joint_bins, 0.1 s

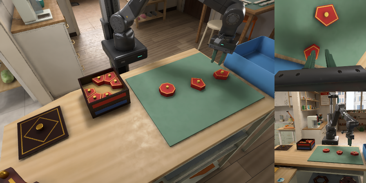R joints -33 50 62 0 69 100, 608 282 117, -1 -1 -100, -92 -40 1, 26. Torso joints 473. Base. Camera 1037 -361 616, -64 28 -72, 45 89 -6

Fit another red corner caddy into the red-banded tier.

126 135 121 129 128 133 61 128 128 128 128
